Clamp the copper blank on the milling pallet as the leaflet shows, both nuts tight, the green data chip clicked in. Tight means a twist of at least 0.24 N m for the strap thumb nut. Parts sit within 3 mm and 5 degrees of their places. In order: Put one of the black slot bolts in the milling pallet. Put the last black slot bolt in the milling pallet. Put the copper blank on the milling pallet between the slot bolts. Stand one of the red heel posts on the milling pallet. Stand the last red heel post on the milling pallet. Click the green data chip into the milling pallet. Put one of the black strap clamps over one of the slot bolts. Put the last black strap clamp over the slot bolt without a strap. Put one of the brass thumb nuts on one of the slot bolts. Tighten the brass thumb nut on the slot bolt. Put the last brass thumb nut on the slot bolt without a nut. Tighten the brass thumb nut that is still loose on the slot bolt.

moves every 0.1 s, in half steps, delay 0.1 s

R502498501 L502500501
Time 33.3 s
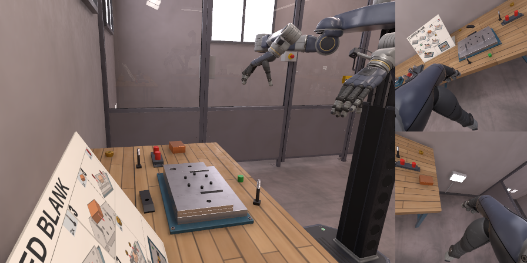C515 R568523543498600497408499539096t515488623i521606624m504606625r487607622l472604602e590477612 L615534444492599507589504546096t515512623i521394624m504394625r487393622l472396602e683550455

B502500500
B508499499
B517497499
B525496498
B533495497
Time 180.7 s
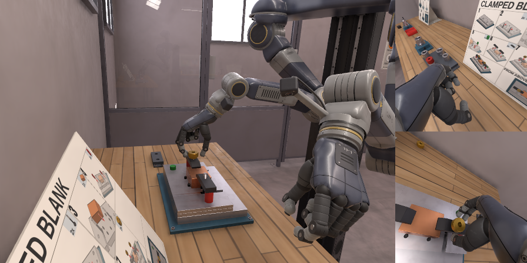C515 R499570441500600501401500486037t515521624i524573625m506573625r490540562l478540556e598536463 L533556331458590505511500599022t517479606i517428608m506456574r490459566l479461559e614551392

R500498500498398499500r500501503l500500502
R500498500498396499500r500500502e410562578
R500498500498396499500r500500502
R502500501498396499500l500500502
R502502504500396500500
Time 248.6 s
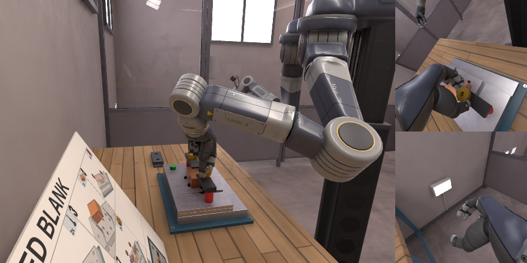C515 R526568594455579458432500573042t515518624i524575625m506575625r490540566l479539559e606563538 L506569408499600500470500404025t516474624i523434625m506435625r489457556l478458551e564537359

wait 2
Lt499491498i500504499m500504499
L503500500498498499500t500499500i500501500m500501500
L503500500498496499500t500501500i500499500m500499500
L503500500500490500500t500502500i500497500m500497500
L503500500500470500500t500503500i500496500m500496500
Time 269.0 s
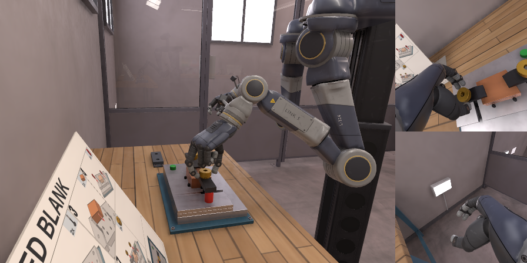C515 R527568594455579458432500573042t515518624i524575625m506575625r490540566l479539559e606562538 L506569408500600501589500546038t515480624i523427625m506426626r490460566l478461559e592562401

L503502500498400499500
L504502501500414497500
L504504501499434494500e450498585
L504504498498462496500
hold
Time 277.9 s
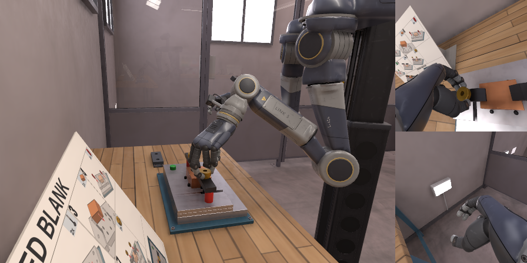C515 R527568594455579458432500573042t515518624i524575625m506575625r490540566l479539559e606562538 L506570408501600500585499553024t517473624i524433625m506434625r490460561l479461555e588563404

L501500498502602501500t499484495r500500497l500500498e539474450
L501500498502602501500e515480459
L501500498500602500500e492484454
L502500497500602500500r499499498l500499498
L502500497503602500500
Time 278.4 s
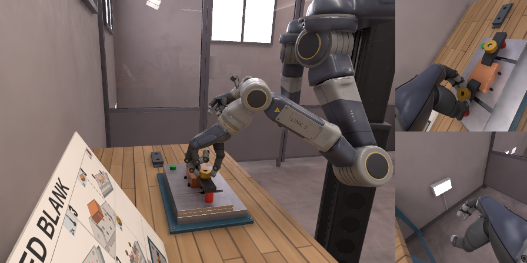C515 R526568594455579458432500573042t515518624i524575625m506575625r490540566l479539559e606562539 L506570408501600499592499461024t516473624i524434625m506434625r491460558l479460553e596557390

L501500498503602500500
L501500498502602501500r500498499l500499499
L501500498502602501500
L501500498500602500500
L501498498500592500500
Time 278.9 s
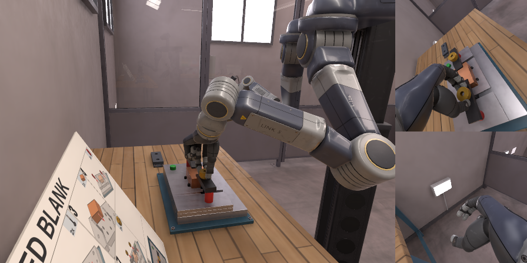C515 R526568594455579458432500573042t515518624i524575625m506575625r490540566l479539559e606562539 L506570407500600499519499402024t516473624i524434625m506434625r490458556l478459551e580545366

L502498501500576500500
L503498500500550500500
L503498500500522500500
hold
hold
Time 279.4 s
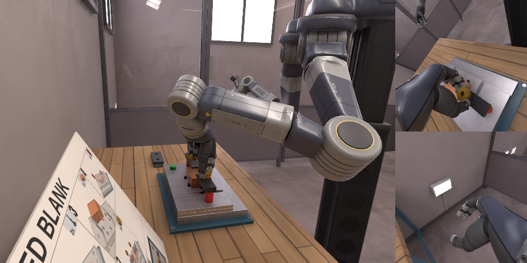C515 R526568594455579458432500573042t515518624i524575625m506575625r490540566l479539559e606562538 L506570408500600499470499404024t516473624i524434625m506434625r490458556l478459551e564536359

hold
Lt500492498i499504499m500505498
L503500500500498500500t501500500i500501500m500501500
L503500500500496500500t500501500i500498500m500498500
L503498500500490500500t500502500i500497500m500497500
L501498498500470500500t500503500i500496500m500496500e526520512
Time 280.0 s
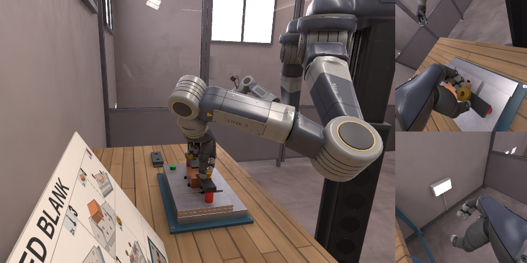C515 R526568594455579458432500573042t515518624i524575625m506575625r490540566l479539559e606562538 L506570408500600500474500403028t516475624i524432625m506432626r490458556l478459551e565537359

L501500498500446500500t500505500i500495500m500494500r500501502l500501501
L503500500500422500500r500503503l501502505
L504500501500406500500t499502500r500501506l501502505
L503498502499400502500r500501504l501502504e585552567
L502498501499398502500r500500503l500500504
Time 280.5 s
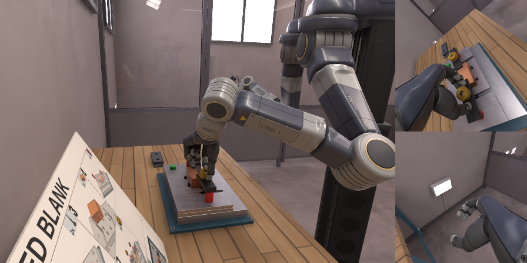C515 R526568594455579458432500573042t515518624i524575625m506575625r490540566l479539559e606562538 L506570407501600500538499408038t515480624i524427625m506426626r490460561l479461555e580545366

L502500501500396500500m500501500r500500502
L502500501500396500500r500500502l500500503
L500498500500398500500r500500502
L501496498500398500500r500500502
L502498497498396499500r500500502e502514538
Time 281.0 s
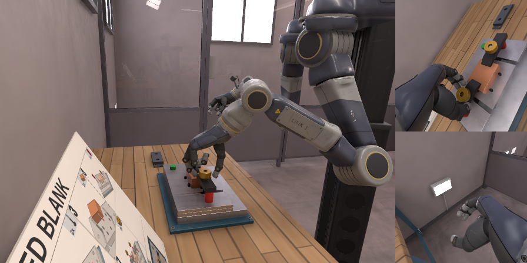C515 R526568594455579458432500573042t515518624i524575625m506575625r490540566l479539559e606562538 L506570408501600501598500480038t515480624i524427625m506427626r490460564l479461559e596557391

L502500497498396499500
L500500497497398500500
L501500498498396499500
L503502500500396497500
L503504500500400497500
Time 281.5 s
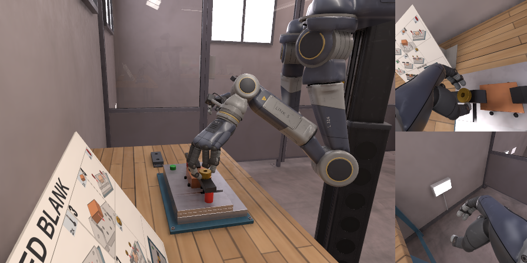C515 R526568594455579458432500573042t515518624i524575625m506575625r490540566l479539559e606562538 L506570408499600501571500570038t515480624i524427625m506427626r490460566l479461560e588563405

L504504501500414497500
L504502501500434497500
L504502498498464496500
L504502498500488497500
hold
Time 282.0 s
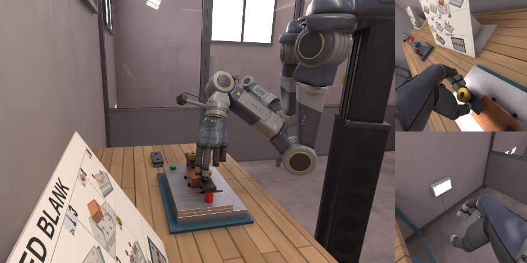C515 R526568594455579458432500573042t515518624i524575625m506575625r490540566l479539559e606562538 L506570408500600500519500598038t515480624i524427625m506427626r490460566l479461560e574565426

hold
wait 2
L501502498
hold
L502502497
hold
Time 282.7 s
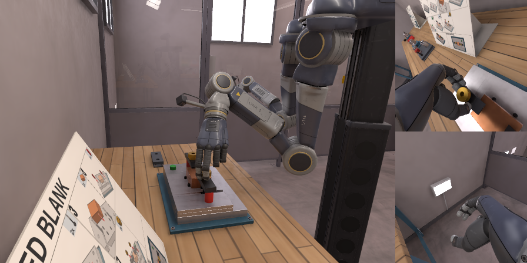C515 R526568594455579458432500573042t515518624i524575625m506575625r490540566l479539559e606562538 L506570408500600500519500598038t515480624i524427625m506427626r490460566l479461560e574565426

hold
hold
Lt500495500i500505500m500506500
L501500498500502500500
Lt500495500i500505500m500506500
L501498498500504500500t500496500i500505500m500506500
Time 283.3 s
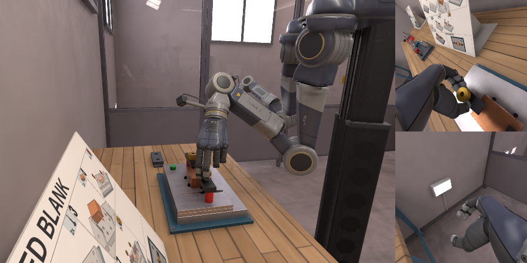C515 R526568594455579458432500573042t515518624i524575625m506575625r490540566l479539559e606562538 L506570408500600500520500598029t515476624i524431625m506432626r490460566l479461560e574565426

L501498498500510500500t500501500i500505500m500503500
L501500498500516500500i499505500m500500499
L501500498500534500500t500495499i499501500m500503499
L501500498500554500500t500486497i499503499m500506498r500499498l500499498
L502500497500576500500t501484496i499504498m500507498r500500497l501500497
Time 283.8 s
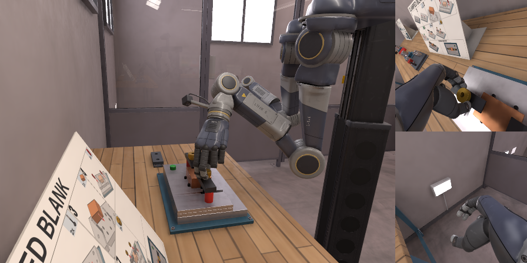C515 R526568594455579458432500573042t515518624i524575625m506575625r490540566l479539559e606562538 L506570408501600500540500592027t516476625i524435626m506434626r490460566l479461560e577565421

L502500497502592501500t500486497i499505498r500500497l501499497e567486398
L501500498502600501500i499506498m499508497r500500497l501499497
L501500498502602501500t499485496i499507498m499509497r500500497
L501500498502602501500t499483496i499508498m500510497r500500497l500500498e553472442
L501500498502602501500t499482495r500500497l500500498
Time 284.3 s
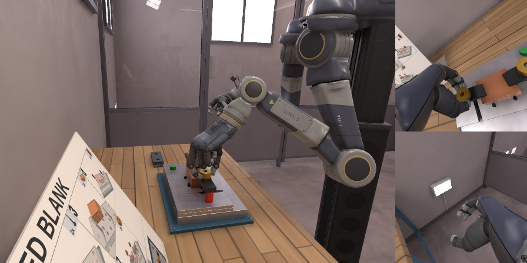C515 R527568594455579458432500573042t515518624i524575625m506575625r490540566l479539559e606562539 L506571408501600500596499527024t516474624i523435625m506435625r490460561l479460555e594561399

L501500498500602500500l500500498e501486461
L501500498500602500500r500499497l500499498
L502502497503602500500e464476424
L502502497503602500500
L502500497502602501500m499510496r499499499l500499499
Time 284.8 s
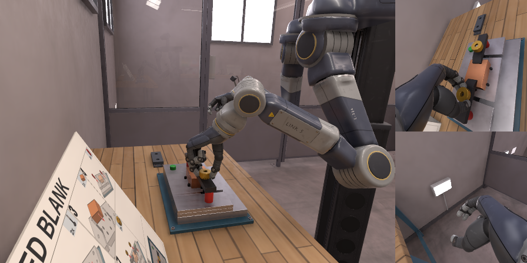C515 R526568594455579458432500573042t515518624i524575625m506575625r490540566l479539559e606562539 L506571408501600499570499429024t515474624i524435625m507435626r490459557l479459552e590553378

L501500498502602501500
L501500498501602498500e416448431
L501500498501598498500r500499499l500500499
L501500498500584500500
L501500498500566500500
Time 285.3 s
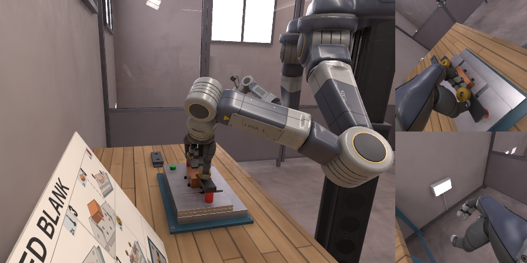C515 R526568594455579458432500573042t515518624i524575625m506575625r490540566l479539559e606562538 L506571408500600500487500401024t515474624i523435625m506435626r490458556l478458551e568539361

L503498500500536500500
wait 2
L503500500500500500500
hold
Lt499491498i500504499m500505498
Lt500501500i500500501m500501500
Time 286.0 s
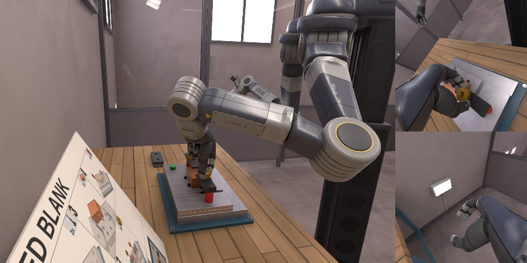C515 R526568594455579458432500573042t515518624i524575625m506575625r490540566l479539559e606562538 L506571408500600500471500404024t515474624i524435625m506435626r490458556l478458551e564537360

L501498498500498500500t500502500i500498500m500499500
L501500498500494500500t500502500i500497500m500497500
L501500498499480502500t500503500i500496500m500496500
L503500500499458502500t500505500i500494500m500493500r500501502l500501501
L504498501500434500500t500503500r500503503l501503503
L503498500500414500500r500502506l501502505e578548542
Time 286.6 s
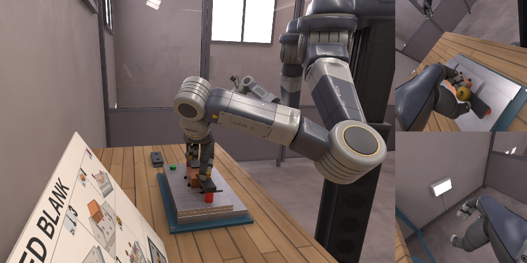C515 R526568594455579458432500573042t515518624i524575625m506575625r490540566l479539559e606562538 L506571407500600499494499400036t515479624i524429626m506428626r490458557l478459551e573541362

L503498500500402500500r500501504
L502498501500398500500m501500499r500500503l500500502
L502498501500398500500r500500502l500499503
L502500501500398500500r500500502e559550603
L502500501499396502500r500500502
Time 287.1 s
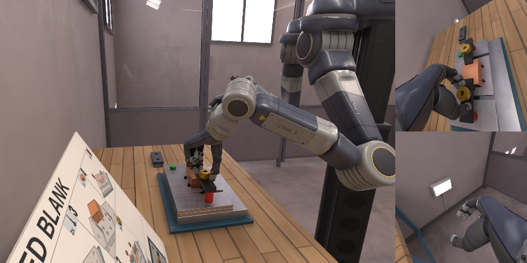C515 R526568594455579458432500573042t515518624i524575625m506575625r490540566l479539559e606562538 L506571407501600500570499429038t515480624i524427626m506426625r490460562l478461556e590552378

L501498498497396500500r500500502l500500501e533522574
L501496498498396499500r500500502
L502498497500398500500r500500502
L501500496500398500500l501501501
L502502497498396499500
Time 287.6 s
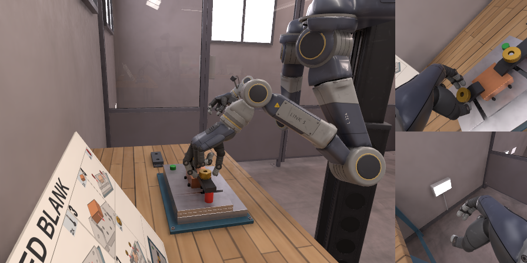C515 R526568594455579458432500573042t515518624i524575625m506575625r490540566l479539559e606562539 L506570408500600501598500519038t515480624i524427626m507426625r490460565l478460558e596559397

L501502498498396499500
L503502500498396499500
L504502501500406497500
L504502501500422497500
L506504499500448497500e461496563
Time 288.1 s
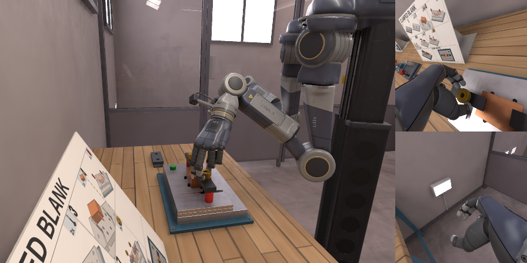C515 R526568594455579458432500573042t515518624i524575625m506575625r490540566l479539559e606562538 L505570408498600501535500594038t515480624i524427626m507426625r490460566l479461559e576565422

L504504498500478497500
L503502500500496497500
hold
hold
Lt500495500i500506500m500504500
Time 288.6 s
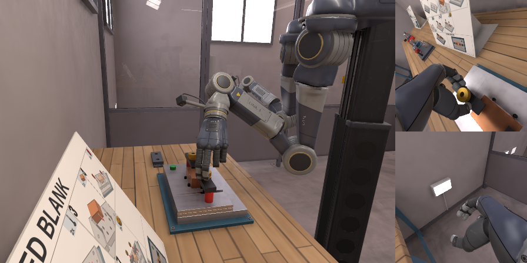C515 R527568594455579458432500573042t515518624i524575625m506575625r490540566l479539559e606562538 L506570408500600500519500598038t515480624i524427626m507426625r490460566l479461559e574565427

hold
L502500497500502500500t500495500i500506500m500504500
L502500497500506500500t500496500i500506500m500504500
L501500498500510500500t500496500i500506500m500504500
L503500500500516500500t500501500i500501500m500504501
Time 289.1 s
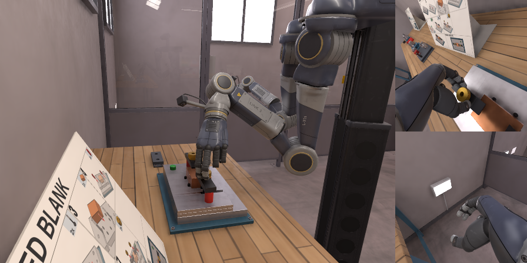C515 R526568594455579458432500573042t515518624i524575625m506575625r490540566l479539559e606562539 L506570408500600500522500598027t515475625i524434626m507432625r490460566l479461559e575565426

L503500500500534500500t500498499i500503499m499500500
L501500498500554500500t500491498i499506498m500502499r500500499l500500499
L502500497501576498500t500483496i499509498m500505498r500500497l500500497
L502500497503594500500t500481495i498510497m500507497l501500497
L502500497502600501500r500500497
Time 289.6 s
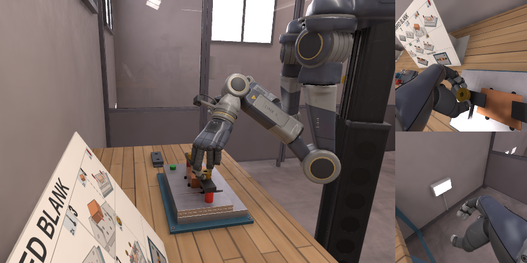C515 R526568594455579458432500573042t515518624i524575625m506575625r490540566l479539559e606562539 L506570408501600500566500575025t516474624i524435626m507433625r490460564l479461557e583565413

L503500500502602501500t500482495i498511497m499507497r500500497l501499498e568470421
L503500500502602501500l500500498
L502500497502602501500m500507498r500500497l500500498e528480461
L501500496500602500500r500500497l500500498
L501500496500602500500e475492457
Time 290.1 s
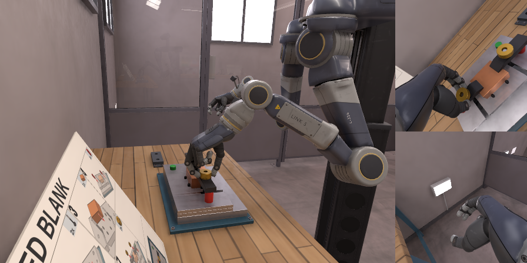C515 R526568594455579458432500573042t515518624i524575625m506575625r490540566l479539559e606562539 L506571408501600500599499489024t516474624i524436626m506434625r490460560l479461554e597559395

L502500497502602501500r500499498l500499498
L502500497502602501500
L501500496502602501500
L501500496503602500500r499499499l500499499
L501500496501602498500
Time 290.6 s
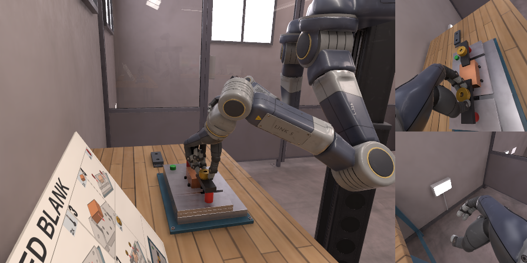C515 R526568594455579458432500573042t515518624i524575625m506575625r490540566l479539559e606562539 L506571408500600499547499412024t516474624i524436626m506434625r490460558l479460552e586551375

L500500497500598500500
L500498497500584500500t500482495r500499499l500499499e420460466
L500498497500566500500
L501498498500538500500
Lt499483495r500498499
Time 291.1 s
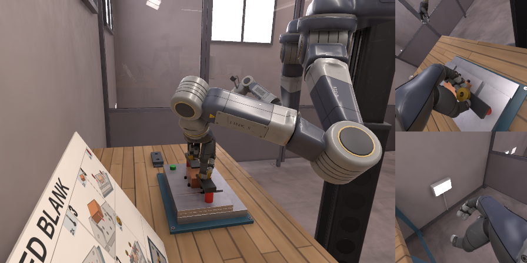C515 R526568594455579458432500573042t515518624i524575625m506575625r490540566l479539559e606562538 L506570408500600500473500404024t516473624i524435626m506433625r490458556l478458551e566539361

hold
hold
Lt499491498i499506499m500504499r500501500
L501500498500498500500t501500500i500501500m500501500
L501500498500496500500t500502500i500499500m500499500
L501500498500490500500t500503500i500497500m500497500
